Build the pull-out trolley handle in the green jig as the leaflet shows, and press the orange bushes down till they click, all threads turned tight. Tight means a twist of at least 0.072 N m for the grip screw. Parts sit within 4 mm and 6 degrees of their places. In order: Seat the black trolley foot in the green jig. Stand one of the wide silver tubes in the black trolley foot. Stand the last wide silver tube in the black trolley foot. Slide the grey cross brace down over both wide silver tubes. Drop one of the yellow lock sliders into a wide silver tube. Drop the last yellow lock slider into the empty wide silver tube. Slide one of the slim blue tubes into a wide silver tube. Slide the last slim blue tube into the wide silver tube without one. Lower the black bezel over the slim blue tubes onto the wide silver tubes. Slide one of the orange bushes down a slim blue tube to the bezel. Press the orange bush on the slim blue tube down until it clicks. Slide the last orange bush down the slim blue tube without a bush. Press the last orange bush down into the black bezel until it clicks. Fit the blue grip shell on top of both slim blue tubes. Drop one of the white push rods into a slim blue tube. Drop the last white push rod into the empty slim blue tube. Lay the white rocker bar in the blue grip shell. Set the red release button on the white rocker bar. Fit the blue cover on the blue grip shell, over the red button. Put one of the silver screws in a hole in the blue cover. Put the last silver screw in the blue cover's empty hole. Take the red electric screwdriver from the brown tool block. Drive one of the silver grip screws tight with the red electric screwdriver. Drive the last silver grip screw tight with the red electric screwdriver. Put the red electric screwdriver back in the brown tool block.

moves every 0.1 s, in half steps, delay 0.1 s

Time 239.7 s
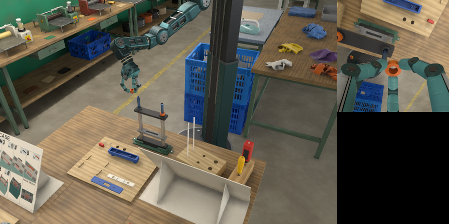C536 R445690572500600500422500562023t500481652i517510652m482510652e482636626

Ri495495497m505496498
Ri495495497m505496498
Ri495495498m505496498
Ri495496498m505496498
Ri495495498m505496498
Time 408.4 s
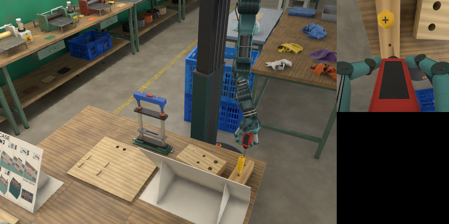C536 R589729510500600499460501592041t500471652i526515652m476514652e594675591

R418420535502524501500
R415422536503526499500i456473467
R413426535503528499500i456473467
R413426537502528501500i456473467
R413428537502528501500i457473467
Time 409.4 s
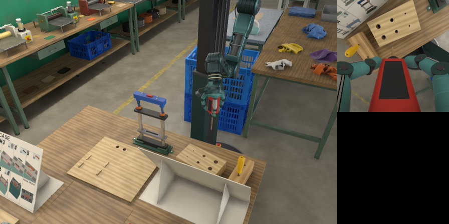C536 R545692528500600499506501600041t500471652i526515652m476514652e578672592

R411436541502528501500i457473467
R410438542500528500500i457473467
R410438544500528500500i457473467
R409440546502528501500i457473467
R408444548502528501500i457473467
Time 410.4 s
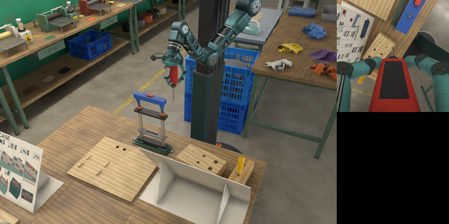C536 R498663551501600500553499585041t500471652i526515652m476514652e547654591

R418472554499522502500i457472467m541477467
R431484545500518500500i457472467m541477467
R453498530502512501500i457472467m541477467
R472506519501508503500i457472467m541477467
R488512508i457472467m541477467
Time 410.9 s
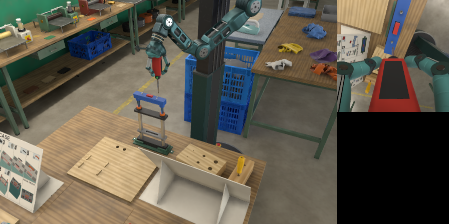C536 R480659563501600500565499576041t500471652i526515652m476514652e536645596

R496510505i457472467m541477467
R499504502i457472467
Ri457472467
Ri457472467
Ri457472467
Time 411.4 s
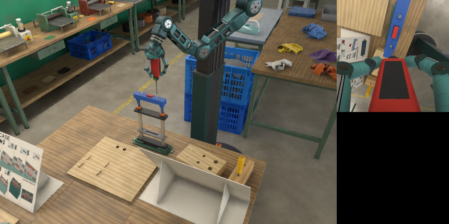C536 R478661564500600500566500575041t500471652i526515652m476514652e536646597

R503500499i457472467m541477468
R503508493501500498500i457472467m541477468
R503514488i457471467m541477468
R502516490501500498500i457471467m541477468
R500514496i457471467m541477468
R500510500i457471467m541477468
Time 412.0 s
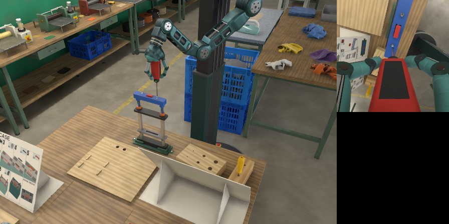C536 R479664562501600500566499575041t500471652i526515652m476514652e537647597

R501510503i457471467m541477468
R501514503i457471467m540477468
R500516500i457471467
R500516500i457471466
Rt501537478i457471466
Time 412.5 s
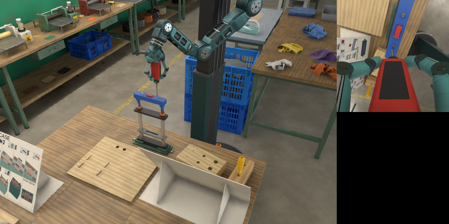C536 R479665562500600500566500575041t500471652i526515652m476514651e537647597

Rt501537478i457471466
R502516501t501537478i457471466
Rt501537478i457471466
Rt501537478i457471466
Rt501537478i457471467m540478469
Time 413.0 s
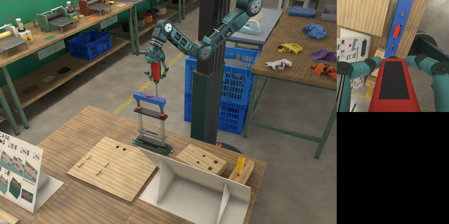C536 R479665562500600500566500575041t500471652i526515651m476514651e537648597

Rt501537478i457471466m540478469
Rt501537478i457471466m540478469
Rt501537478i457471466m540478469
Rt501537478i457471466m540478469
Rt501537478i457471466m540478469
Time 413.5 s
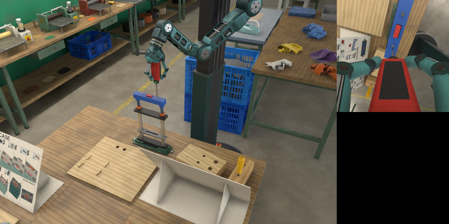C536 R479665562500600500566500575041t500471652i526515651m476514651e537648597

Rt501537478i457471466m540478469
R500514500t501537478i457471466m540478469
Rt501537478i457470466m540478469
Rt501537478i457470466m540478469
Rt501538478i457470466m540478469
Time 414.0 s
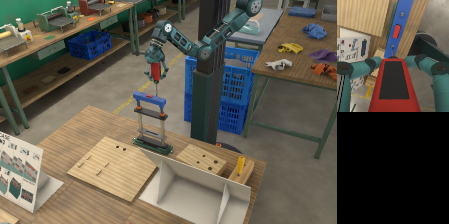C536 R479665562500600500566500575041t500471652i526515651m476514651e537648597

Rt501538478i457470466m540478469
Rt501538478i457470466m540478469
Rt501538478i457470466m540478470
Rt501538478i457470466m540478470
Rt501538478i457470466m540478470
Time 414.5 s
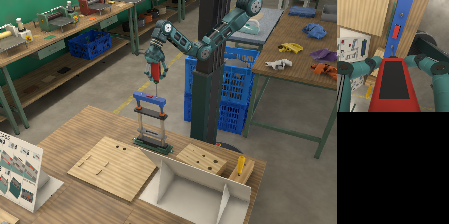C536 R478665562500600500566500575041t500471652i526515652m476514651e537648597

Rt501538478i457470466m540478470
Rt501538478i457470466m540478470
Rt501538478i457470466m539478470
R502512501t501538478i457470466m539478470
R502512501t501538478i457470466m539478470
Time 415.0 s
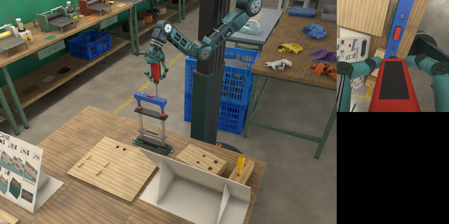C536 R478666562500600500566500575041t500471652i526515652m476514651e537648597

Rt501538478i457470466m539478470
Rt501538478i457470466m539478470
Rt501538478i457470466m539479470
Rt501537478i457470466m539479470
Rt501538477i457470465m539479470
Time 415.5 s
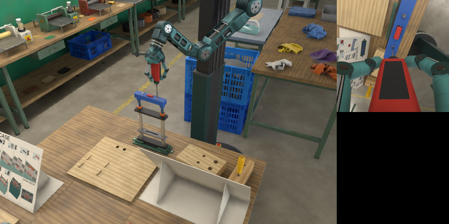C536 R479666562500600500566499575041t500471652i526515652m476514651e538648597

Rt501538477i457470465m539479470
Rt501538477i457470465m539479470
Rt501538478i457470465m539479470
Rt501537478i457470465m539479470
Rt501537478i457469465m539479470
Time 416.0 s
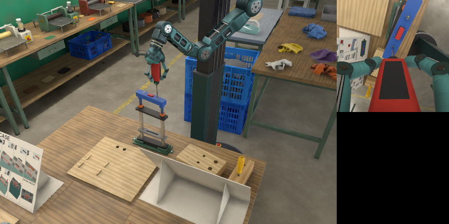C536 R479666562501600500566499575041t500471652i526515652m476514651e538648597

Rt501538477i457469465m539479470
Rt501538477i457469465m539479470
Rt501537478i457469465m539479470
Rt501537478i457469465m539479470
R501508503t501537478i457469465m539479470
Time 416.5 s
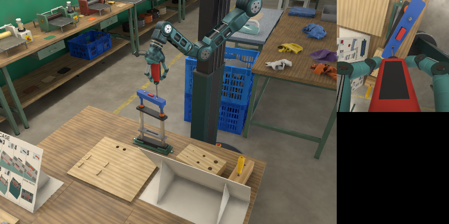C536 R478666561500600500566500575041t500471652i526515652m476514651e538648597

Rt501537478i457469465m539479470
Rt501537478i457469465m539479471
Rt501537478i457469465m539479471
Rt501537478i457469465m539479471
Rt501537478i457469465m538479471
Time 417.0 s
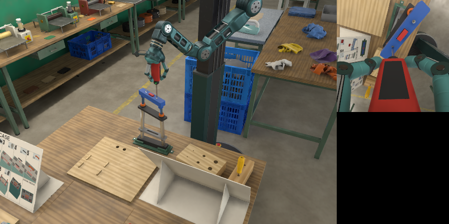C536 R478666561500600500565500576041t500471652i526515651m476514651e538648597

Rt501537478i457469465m538479471
Rt501537478i457469465m538479471
Rt501537478i457469465m538479471
Rt501537478i457469465m538479471
Rt501537478i457469465m538479471
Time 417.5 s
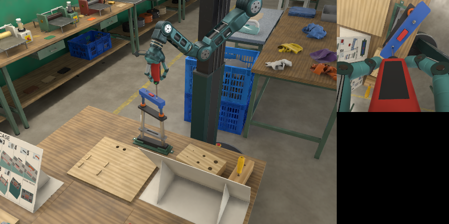C536 R478666561500600500565500576041t500471652i526515652m476514651e538648597

Rt501537478i457469465m538479471
Rt501537478i457469465m538479471
Rt501537479i457469465m538479472
R502510501t501537479i457469465m538479472
Rt501537479i457469465m538479472
Rt501537479i457469465m538479472
Rt501537479i457469465m538480472
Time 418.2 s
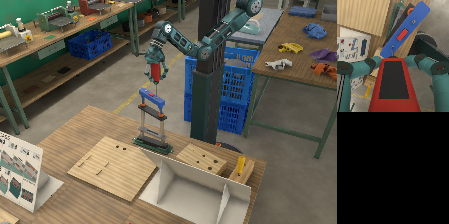C536 R478666561500600500565500576041t500471652i526515652m476514651e538648597

Rt501537478i457468465m538480472
Rt501537478i457468465m538480472
Rt501537478i457468465m538480472
Rt501537479i457468465m538480472
Rt501537478i457468464m538480472
Rt501537478i457468464m538480472
Rt501537478i457468464m538480472
Rt501537478i457468464m538480472
Rt501537478i457468464m538480472
Rt501537478i457468464m538480472
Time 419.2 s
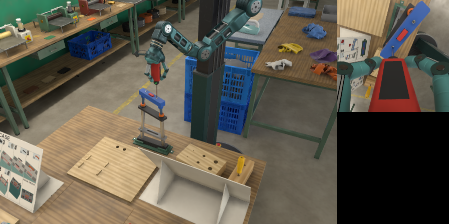C536 R478666561500600500565500576041t500471652i526515651m476514651e538648597

Rt501537478i457468464m537480472
Rt501537478i457468464m537480472
Rt501537478i457468464m537480472
R501506503t501537478i457468464m537480472
R501502503502500496500t501537478i457468464m537480472
R501500503501492498500t501537478i457468464m537480472
R501500503501480498500t501537478i457468464m537480473
R501500503501472498500t501537478i458468465m537480473
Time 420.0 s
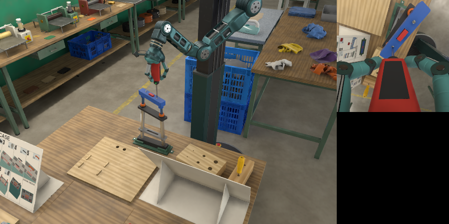C536 R479666561500600500561500579041t500471652i526515652m476514651e537648597

R501500503501466498500t501538478i458468466m537480473
R502500501500464500500t501538478i458468465m537480473
R502500501500462500500t501538477i458468466m537480473
R500500500500464500500t501538478i458468466m537480473
R500500500500470500500t501538477i458468466m537480473
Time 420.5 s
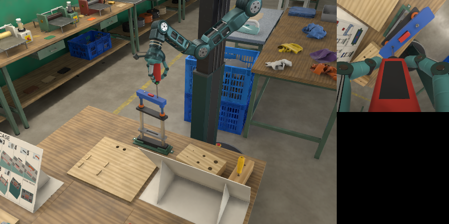C536 R479666562501600501534499594041t500471652i526515652m476514651e535646599

R500500500500478500500t501538477i458468466m537480473
R500500500500484500500t501538477i458468465m537480473
R500500500498488499500t501538477i458468465m537480473
R502500501498492499500t501538477i458468465m537480473
Rt501538478i458468466m537480474
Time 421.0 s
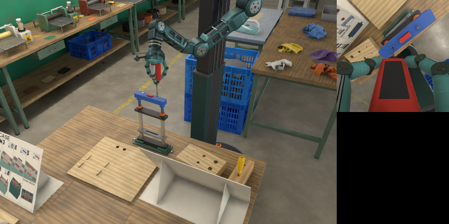C536 R479666562500600500517500598041t500471652i526515652m476514651e533644599

Rt501538477i458468466m537480473
Rt501538477i458468465m537480473
Rt501538477i458467465m537480473
Rt501538478i458467466m537480474
R500500500501498498500t501538478i458467466m537481474
R500500500501494498500t501538478i458467466m536481474
R500500500500494500500t501538477i458467465m536481474
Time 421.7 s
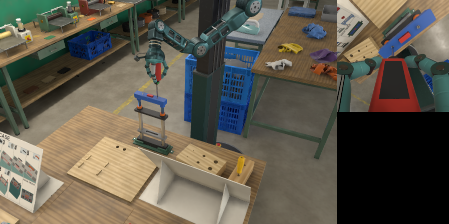C536 R479666562501600501516499599041t500471652i526515652m476514651e533644600

Rt501538477i458467465m536481474
R500500500500506500500t501538477i458467465m536481473
R500500500500516500500t501538478i458467466m536481474
R500498500500516500500t501538478i458467466m536481474
Rt501538477i458467465m536481474
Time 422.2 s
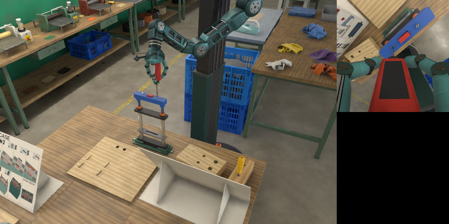C536 R479666562501600501520499598041t500471652i526515652m476514651e533644599

R502494501t501538477i458467465m536481474
R502492501t501538477i458467465m536481474
R500488500t501538477i458467465m536481474
R500488500t501538477i458467465m536481474
R502490501t501538477i458467465m536481474
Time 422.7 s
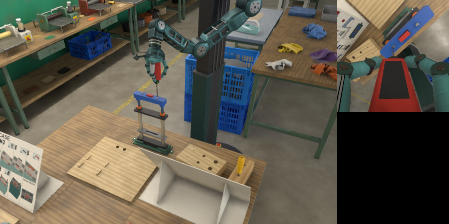C536 R479665562501600501522499598041t500471652i526515652m476514651e533644599

R502494501t501538477i458467465m536481474
Rt501538477i458467465m536481474
R500496500t501538477i458467465m536481474
Rt501538477i458467465m536481474
R500494500t501538477i458467465m536481474
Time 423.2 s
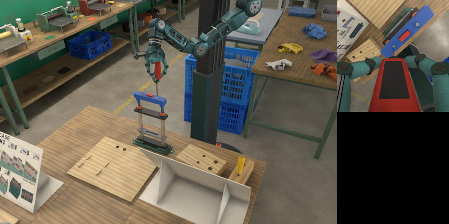C536 R479664562501600501522499598041t500471652i526515652m476514651e533643599

R502480501500502500500t501538477i458467465m536481474
R497464503500504500500t501538477i458467465m536481474
R475452513500512500500t501538477i459467465m536481474
R454454526500522500500t501538477i459467465m536481474
R437480536500528500500t501538477i458467465m536481475
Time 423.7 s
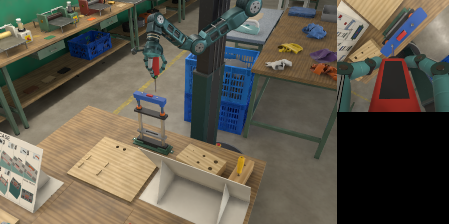C536 R476657563501600501528499596041t500471652i526515652m476514651e531639599

R431510540500530500500t501538477i458467465m536481475
R441524536500524500500t501538477i458466465m536481475
R459520526501516503500t501538477i458466465m535481475
R475514518501510503500t501538477i459466465m535481475
R486508512499508502500t501538477i459467465m535481475
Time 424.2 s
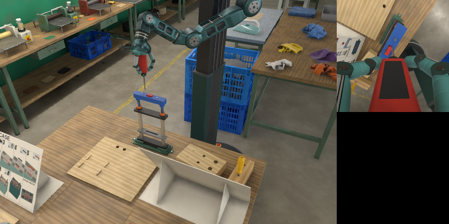C536 R461660572502600501547498588041t500471652i526515652m476514651e525632603

R491502507t501538477i459466465m535482475
R493502506t501538477i459466465m535482475
Rt501538477i459466465m535482475
Rt501538477i459466465m535482475
Rt501538477i459466465m535482475
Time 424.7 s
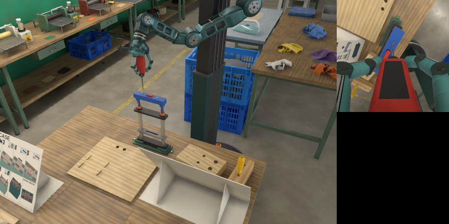C536 R459661573501600500549499587041t500471652i526515652m476514651e525632605

Rt501538477i459466465m535482475
R502498501502502501500t501538478i459466466m535482476
R497506501t501538478i459466466m535482476
R493514501t501538477i459466465m535482475
R495516502t501538477i459466465m535482475
R497514501t501538477i459466465m535482475
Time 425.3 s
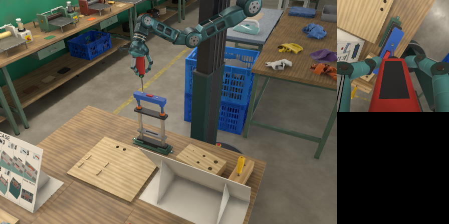C536 R459663573501600501550499587041t500471652i526515652m476514651e525632604

R500510500t501538478i459466466m535482476
R502508501t501538478i459466466m535482476
R502508501t501538477i459466465m535482475
R502510501t501538478i459466466m535482476
Rt501537478i459466466m535482476
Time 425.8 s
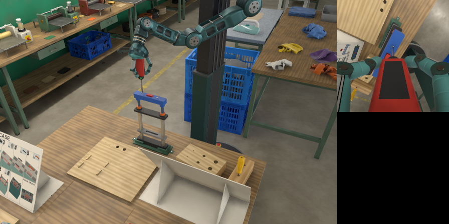C536 R458665573500600501550499587041t500471652i526515652m476514651e525633605

Rt501537478i459466466m535482476
Rt501538478i459466466m535482476
Rt501538478i459466466m535482476
R502510501t501538478i459466466m535482476
Rt501537478i460466466m535482476
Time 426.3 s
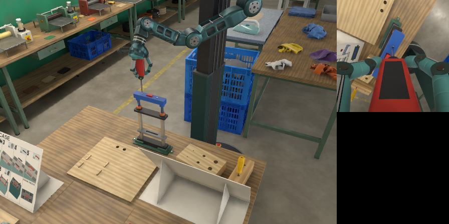C536 R458665573500600501550499587041t500471652i526515652m476514651e525633605

Rt501537478i460466466m535482476
Rt501538478i459466466m535482476
Rt501538477i459466465m535482476
Rt501538478i459466466m535482476
Rt501537478i460466466m535482476
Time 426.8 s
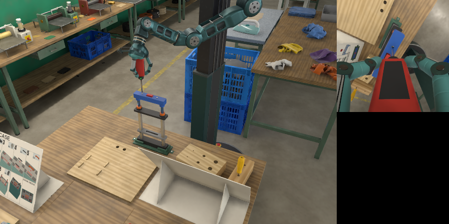C536 R458665573500600501550499587041t500471652i526515652m476514651e525633605

Rt501537478i460466466m535482476
Rt501538478i459466466m535482476
Rt501538477i459465465m535482476
Rt501538478i459466466m535482476
Rt501537478i460466466m535482476
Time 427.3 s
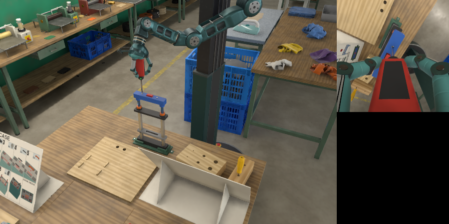C536 R458666573500600501550499587041t500471652i526515652m476514651e525633605

Rt501537478i460466466m535482476
Rt501538478i459465466m535482476
Rt501538477i459465465m535482476
Rt501538478i460466466m535482476
Rt501537478i460466466m535482476
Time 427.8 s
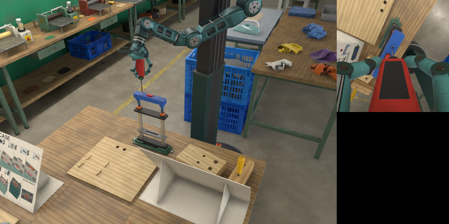C536 R458666573500600501550499587041t500471652i526515652m476514651e525633605

R502510501t501537478i460466466m535482476
Rt501538478i459465466m535482476
Rt501538477i459465465m535482476
Rt501538478i460466466m535482476
Rt501537478i460466466m535482476
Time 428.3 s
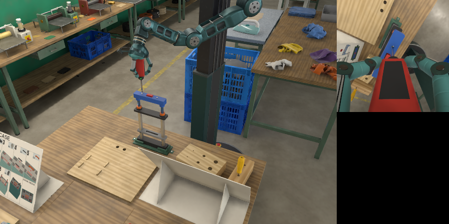C536 R458666573500600501550499587041t500471652i526515652m476514651e525633605

Rt501537478i460466466m535482476
Rt501538478i459465466m535483476
Rt501538477i459465465m535483476
Rt501538478i460465466m535483476
Rt501537478i460466466m535483476
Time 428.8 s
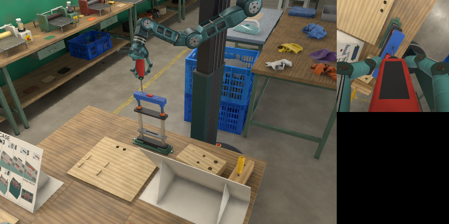C536 R458666573500600501550499587041t500471652i526515652m476514651e525633605

Rt501537478i460466466m535483476
Rt501538478i459465466m535483476
Rt501538477i459465465m535483475
Rt501538478i460465466m535483476
Rt501537478i460466466m535483476
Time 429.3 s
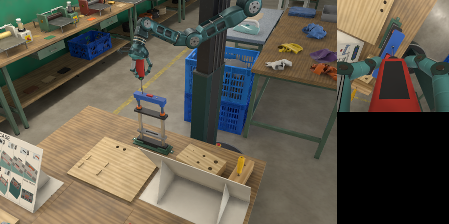C536 R458666573500600501550499587041t500471652i526515652m476514651e525633605

Rt501537478i460466466m535483476
Rt501538478i459465466m535483476
Rt501538478i459465466m535483476
Rt501538478i460465466m535483476
Rt501537478i460466466m535483476
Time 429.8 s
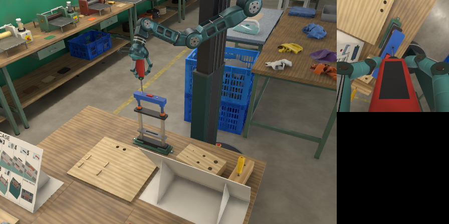C536 R458666573500600501550499587041t500471652i526515652m476514651e525633605

Rt501537478i460466466m535483476
Rt501538478i460465466m535483476
R502508501t501538477i459465465m535483475
Rt501538478i460465466m535483476
Rt501537478i460466466m535483476
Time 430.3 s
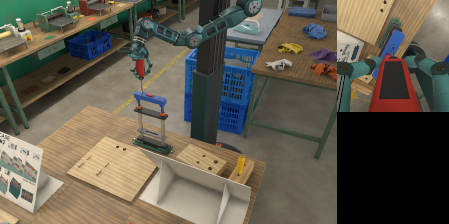C536 R458666573500600501550499587041t500471652i526515652m476514651e525633605

Rt501537478i460466466m535483476
Rt501538478i460465466m535483476
Rt501538478i459465466m535483476
Rt501538478i460465466m535483476
R502508501t501537478i460466466m535483476
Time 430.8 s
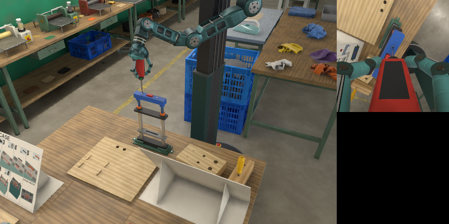C536 R458666573500600501550499587041t500471652i526515652m476514651e525633605

Rt501537478i460465466m535483476
Rt501538478i460465466m535483476
Rt501538478i459465466m535483476
Rt501538478i460465466m535483476
Rt501537478i460465466m535483476
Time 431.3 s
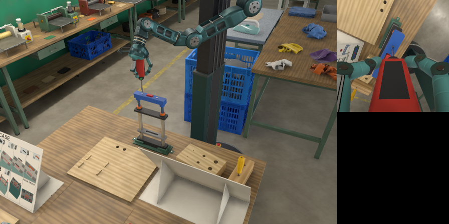C536 R458666573500600501550499587041t500471652i526515652m476514651e525633605

Rt501537478i460465466m535483476
R500508500t501538478i460465466m535483476
Rt501538478i460465466m535483476
R502508501t501537478i460465466m535483476
Rt501537478i460465466m535483476
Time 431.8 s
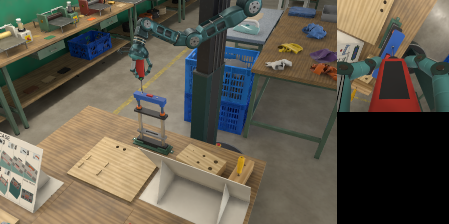C536 R458666573500600501550499587041t500471652i526515652m476514651e525633605

Rt501538478i460465466m535483476
Rt501538478i460465466m535483476
Rt501538478i460465466m535483476
Rt501537478i460465466m535483476
Rt501537478i460465466m535483476
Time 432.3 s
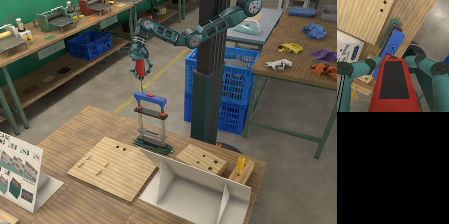C536 R458666573500600501550499587041t500471652i526515652m476514651e525633605

Rt501538478i460465466m535483476
Rt501538478i460465466m535483476
Rt501537478i460465466m535483476
Rt501537478i460465466m535483476
Rt501538478i460465466m535483476
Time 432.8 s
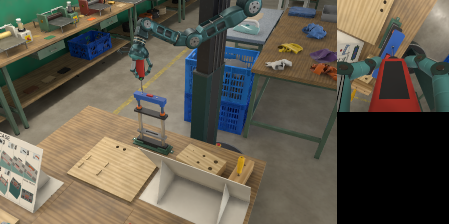C536 R458666573500600501550499587041t500471652i526515652m476514651e525633605

Rt501538478i460465466m535483476
Rt501537478i460465466m535483476
Rt501537478i460465466m535483476
Rt501537478i459465466m535483476
Rt501537478i459465465m535483476
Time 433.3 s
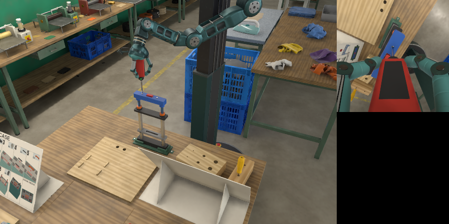C536 R458666573500600501550499587041t500471652i526515652m476514651e525633605

Rt501537478i459465465m535483475
Rt501537479i460465466m535483476
Rt501537478i460465466m535483476
Rt501537478i460465466m535483476
Rt501537478i459465465m536483475
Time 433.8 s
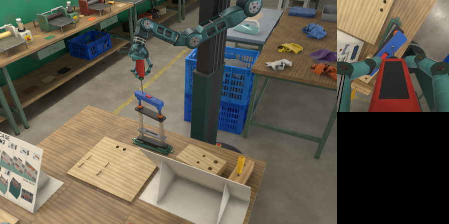C536 R458666573500600501550499587041t500471652i526515652m476514651e525633605

Rt501537478i459465466m536483476
Rt501537479i460465466m536483476
Rt501537479i460465466m536483476
Rt501537478i460465465m536483475
Rt501537478i459465465m536483475
